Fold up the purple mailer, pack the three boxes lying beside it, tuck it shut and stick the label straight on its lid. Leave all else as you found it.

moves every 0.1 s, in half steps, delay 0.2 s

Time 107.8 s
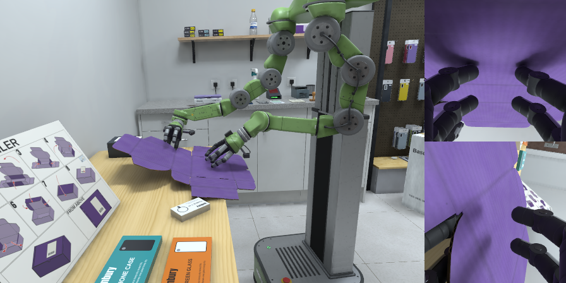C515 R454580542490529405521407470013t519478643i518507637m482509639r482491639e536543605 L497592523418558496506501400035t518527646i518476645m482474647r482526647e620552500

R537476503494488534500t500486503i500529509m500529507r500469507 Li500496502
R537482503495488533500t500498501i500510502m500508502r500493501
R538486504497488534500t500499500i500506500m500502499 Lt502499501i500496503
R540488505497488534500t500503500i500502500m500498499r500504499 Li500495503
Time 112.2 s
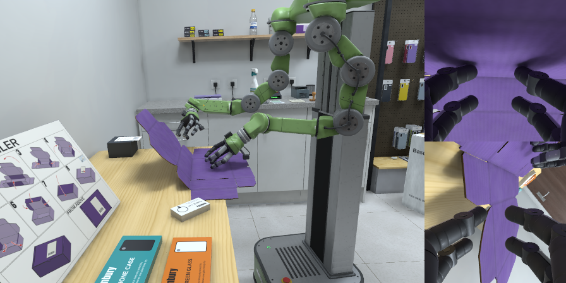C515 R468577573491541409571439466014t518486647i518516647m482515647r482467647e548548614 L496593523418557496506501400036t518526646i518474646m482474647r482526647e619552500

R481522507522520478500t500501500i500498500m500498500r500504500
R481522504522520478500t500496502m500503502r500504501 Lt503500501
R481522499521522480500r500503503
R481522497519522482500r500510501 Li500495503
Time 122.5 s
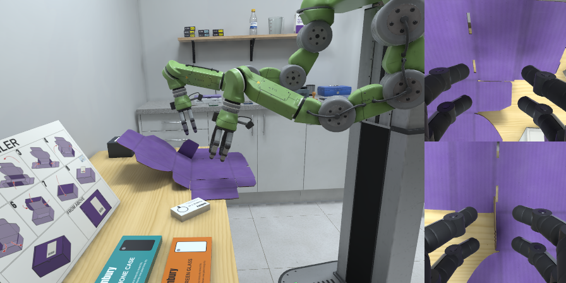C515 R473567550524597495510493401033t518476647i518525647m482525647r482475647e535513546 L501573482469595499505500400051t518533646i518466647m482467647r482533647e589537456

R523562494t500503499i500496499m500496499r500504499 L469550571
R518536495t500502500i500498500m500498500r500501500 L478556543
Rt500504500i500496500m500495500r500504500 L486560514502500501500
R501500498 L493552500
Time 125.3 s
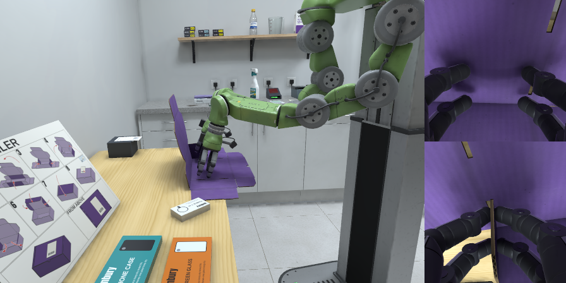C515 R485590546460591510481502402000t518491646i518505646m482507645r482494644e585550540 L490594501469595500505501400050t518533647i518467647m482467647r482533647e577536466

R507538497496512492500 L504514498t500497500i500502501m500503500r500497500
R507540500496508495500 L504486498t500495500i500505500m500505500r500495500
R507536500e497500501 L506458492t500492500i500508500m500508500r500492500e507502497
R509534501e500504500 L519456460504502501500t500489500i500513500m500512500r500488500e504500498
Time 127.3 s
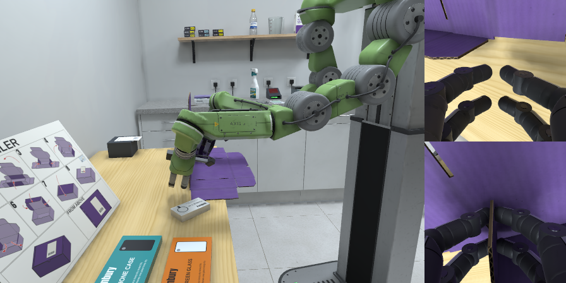C515 R486594545465593513467501406000t518492646i518505645m482506645r482493645e584549540 L467586461477578558489557419007t518512646i518489646m482488647r482511647e557527435

L499500504
hold
hold
hold
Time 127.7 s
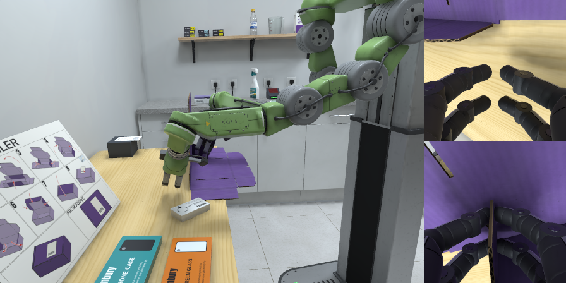C515 R486594545465593513467500406000t518491646i518505645m482506645r482493645e584549540 L466586462477578558489557419007t518512646i518489646m482488647r482512647e556527436

L498502503
L497502505
hold
hold
hold
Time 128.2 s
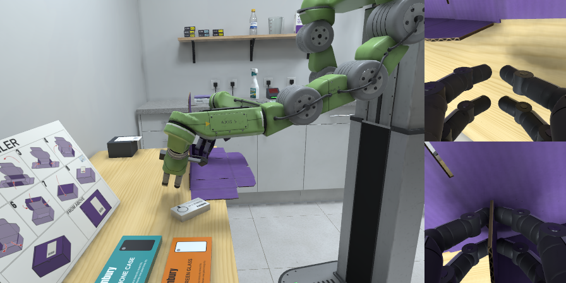C515 R486594545465593513467500406000t518491646i518505645m482506645r482493645e584549540 L466587463477578558489557419007t518512646i518488646m482488647r482512647e556526436

Rt501518490i500475485m500474485r500526486 L500510536
Rt501529481i500462470m500461471r500539471 L503518564
Rt501532478i500458465m500457466r500543466 L530522544497500501500
L559518508
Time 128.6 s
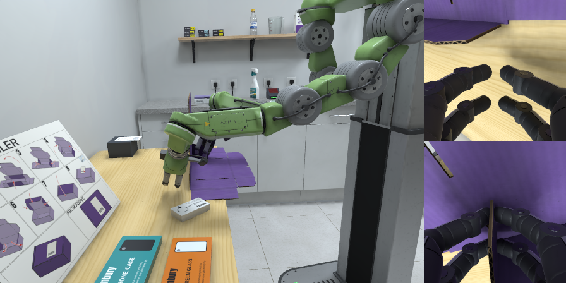C515 R486594545465593513467501406000t518492645i518504645m482506644r482493644e584549540 L466589469477578558489557419007t518512646i518488646m482488647r482512647e557528439

L570518503497500501500
L562514515
L552510530
L544506539501500498500
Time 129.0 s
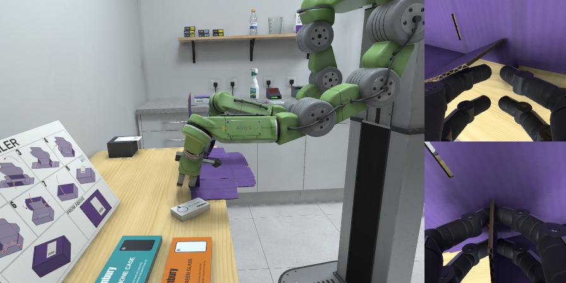C515 R486594545465593513467501405000t518493645i518504644m482506644r482494644e584549540 L478592471476579556489555417007t518512646i518488646m482488647r482512647e568536440

L533502548499500497500
L525500556496500495500i500499501
L535502555494500494500
L543504555492498494500i500492503
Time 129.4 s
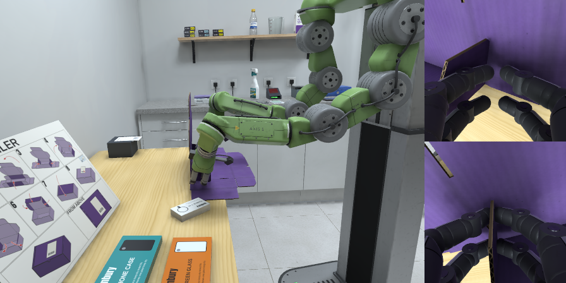C515 R486594545465593513467501405000t518493645i518504644m482505644r482494644e583549540 L487592481477580555490554417001t518512646i518495644m482488647r482512647e578541445

L531506562487496494500i500489503
L508506570482496495500i500488503m500490503
L485506577474496495500i500487504m500485506
L469508571469496496500i500497501m500479507
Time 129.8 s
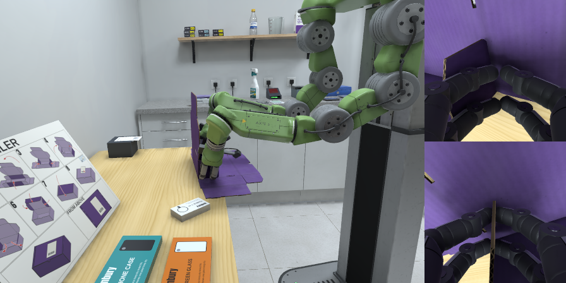C515 R486594545465593514466501406000t518493645i518505645m482502643r482490645e583549540 L493592488478584549494549413003t518512646i518493645m482501642r482513647e583542448

L458502549468494498500i500502499m500486504
L457500532472494498500i500504499m500491502
L470498516483496501500
L489492505m500493502
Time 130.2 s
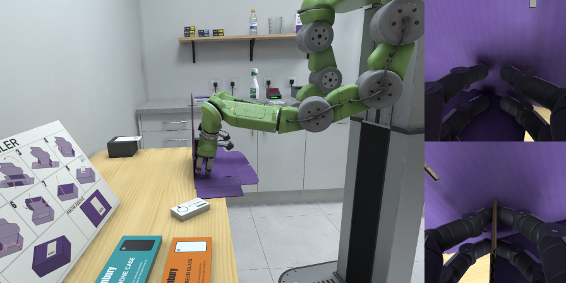C515 R486594545465593513466500406000t518493645i518505645m482502643r482490645e583549540 L486594501479594528499528404009t518512646i518486647m482486647r482513647e572535460

R509530497 L511466498m500494502
L527436492m500495501
L538418482m500499500
L541416475498502499500t500503501i500497500m500498499r500503500
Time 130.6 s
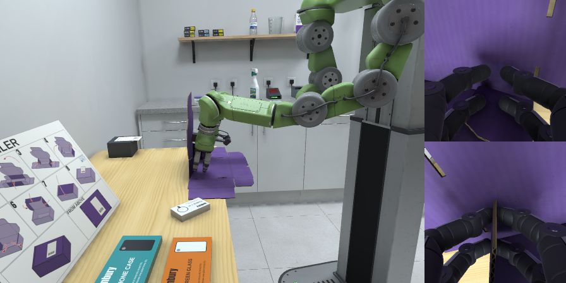C515 R486594545465593513466500406000t518493645i518505645m482502643r482490645e583549540 L488587501478594525499525403008t518512646i518488647m482481649r482512647e574534460

Re500502500 L537444484495514504500t500509501i500491500m500494499r500509500e527504492
L533476501489526509500t500512500i500489500m500494498r500511500
L532496509485530512500m500496499r500509500
L531498511486530514500m500499499
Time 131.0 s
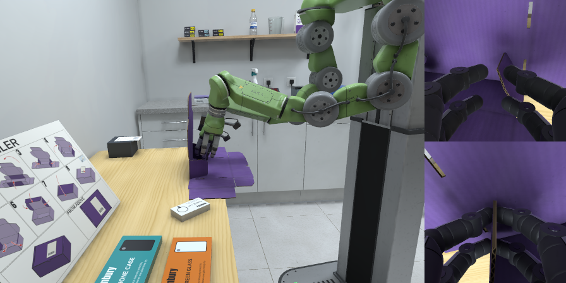C515 R486594545465593513466500406000t518493645i518505645m482502643r482490645e583549540 L496575498477594524492523403018t518517647i518483647m482478648r482517647e579534458

L531500511486532514500
L531502511485532512500
L530506513483530511500
L530506513485530512500
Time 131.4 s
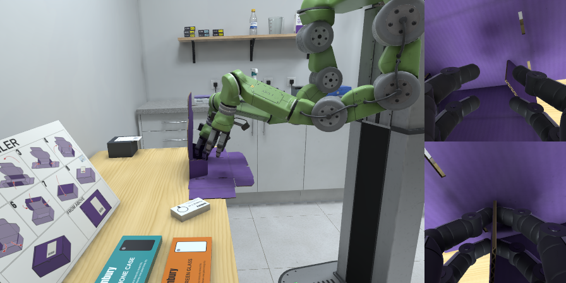C515 R486594545465593513466500406000t518493645i518505645m482502643r482490645e583549540 L503575501471594519465508407032t518524646i518477647m482476646r482524647e588538459

L531508511485530512500
L531510511482530512500
L531510511482530512500
L530512513482530509500
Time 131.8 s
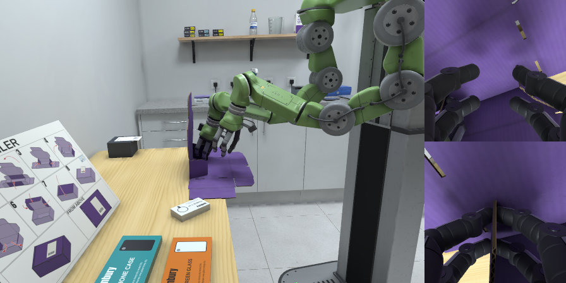C515 R486594545465593513466500406000t518493645i518505645m482502643r482490645e583549540 L509576503467593515447495415032t518524646i518476647m482476646r482524647e593541459

L530514513482530509500
L530514513482530509500
L531518511482530509500
L531518511482530509500
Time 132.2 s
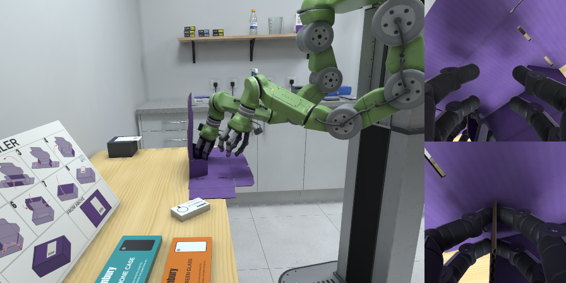C515 R486594545465593513466500406000t518493645i518505645m482502643r482490645e583549540 L517579506462592509429477434032t518524646i518476647m482476646r482524647e600544458

L531520511480528508500
L530522513480528508500
L530524513480530508500
L530524513478530507500
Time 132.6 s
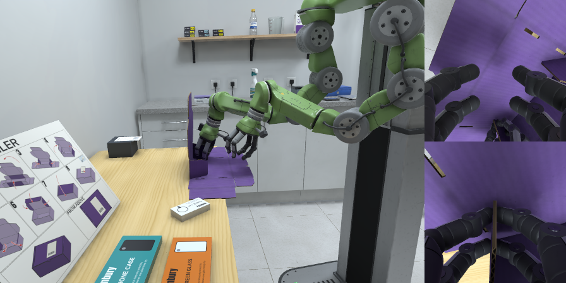C515 R486594545465593513466500406000t518493645i518505645m482502643r482490645e583549540 L523583509457590505419463455032t518524646i518476647m482476646r482524647e605547457

L531526511479528506500
L531528511479528506500
L530530513478528507500
L528530512479526506500
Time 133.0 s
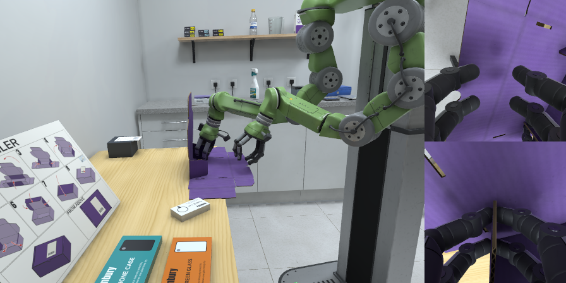C515 R486594545465593513466500406000t518493645i518505645m482502643r482490645e583549540 L530588511453588500414454480032t518524646i518476647m482476646r482524647e610549455

L517518507486516503500
hold
L500500500
hold
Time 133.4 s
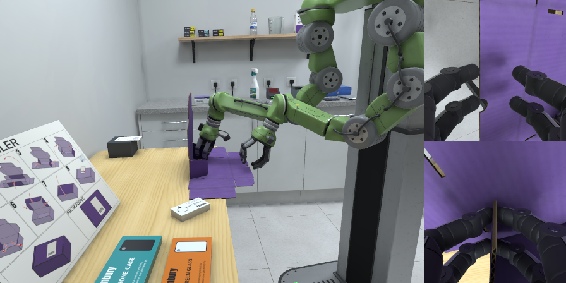C515 R486594545465593513466500406000t518493645i518505645m482502643r482490645e583549540 L534592513450586497414450496032t518524646i518476647m482476646r482524647e612550455

hold
hold
hold
L498500496
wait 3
L501534503500504500500
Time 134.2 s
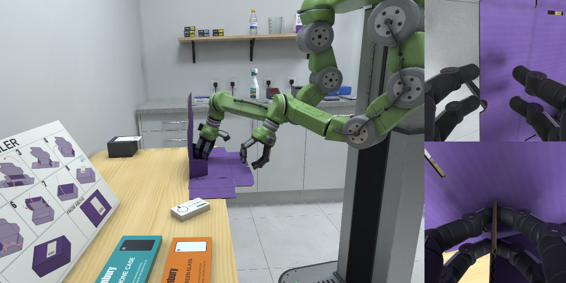C515 R486594545465593513466500406000t518493645i518505645m482502643r482490645e583549540 L534592513450587497414450496032t518524646i518476647m482476646r482524647e612550454

L498560506500506500500
L486548503
L474518499
L471504497
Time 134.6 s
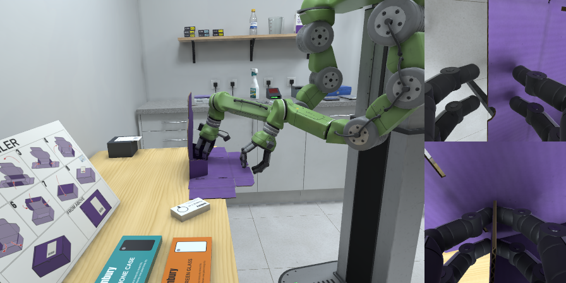C515 R486594545465593513466500406000t518493645i518505645m482502643r482490645e583549540 L534599513450587498413450498032t518524646i518476647m482476646r482524647e612552454

L471500497
L481488497500500493500r500502501
L488474497501500488500r500503501
L488462499501500484500
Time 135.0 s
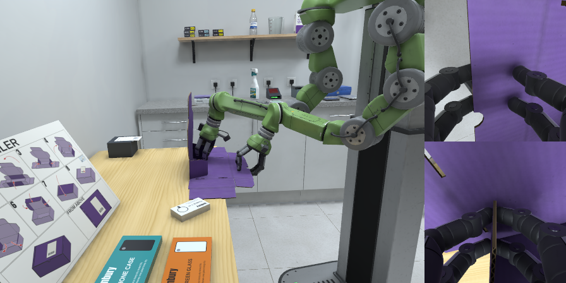C515 R486594545465593513466500406000t518493645i518505645m482502644r482490645e583549540 L529600514450586499414450498033t518524646i518475647m482475647r482522646e610552456

L484456499501500481500r500501500
L472454498499498476500i500502499m500502500
L462454499501498474500
L451454501501500474500m500505499
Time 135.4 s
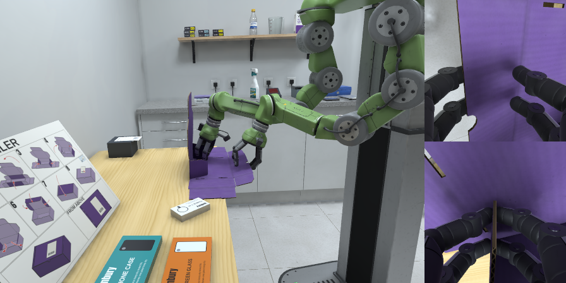C515 R486594545465593513466500406000t518493645i518505645m482502644r482490645e583549540 L526593513461592499408461498035t518524646i518473647m482473647r482524647e602547461

L445460499501500477500i500506498m500506499
L438470499502500479500i500507498m500508498
L435482500501500481500i500508498
L433496499501500484500i500508498m500509498
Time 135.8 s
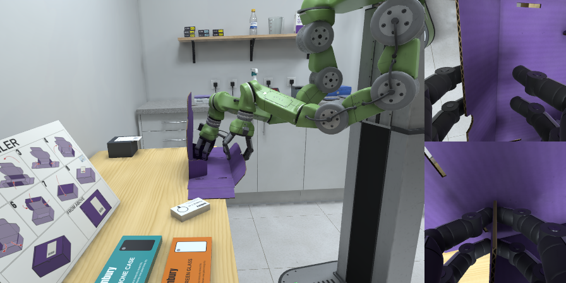C515 R486594545465593513466500406000t518493645i518505645m482502644r482490645e583549540 L517585513479598499402479498036t518524646i518472647m482472647r482524647e588538468

L436508498501500484500i500508498
L442518497501498488500i500508499m500508499
L451524498501498496500
L469516499
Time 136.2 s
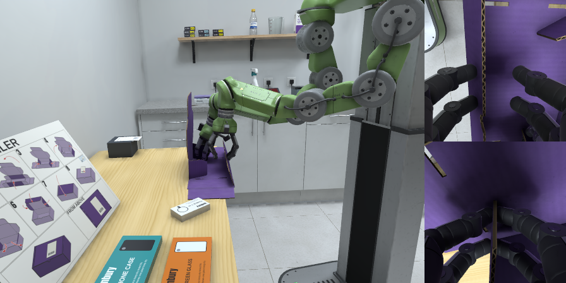C515 R486594545465593513466500406000t518493645i518505645m482502644r482490645e583549540 L506585513491600499400491498033t518524646i518475646m482475647r482524647e576531472

L487506498m500508498
hold
L497504498i500509498
L517492499501500506500m500511497
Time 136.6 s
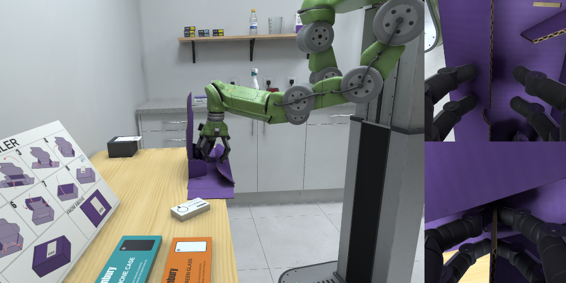C515 R486594545465593513466500406000t518493645i518505645m482502644r482490645e583549540 L500587513494600500400494498034t518524646i518474647m482473647r482524647e570528474

L540478501500500507500i500509498m500511497
L555478501499500512500
L559484501499500516500
L550484500500500514500i500501500m500502499
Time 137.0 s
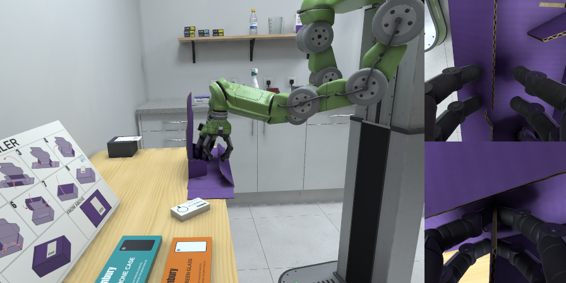C515 R486594545465593513466500406000t518493645i518505645m482502644r482490645e583549540 L506584513490600500401490498027t518524646i518481646m482481645r482524647e578532471

L536478497499500509500i500497501m500499500
Re500502500 L517456485499500504500i500494501m500498501e516504491
R508528498 L508440474502498501500t500498500i500500501r500497500
R505520496 L511458469506486499500t500492500i500503501m500497501r500492500
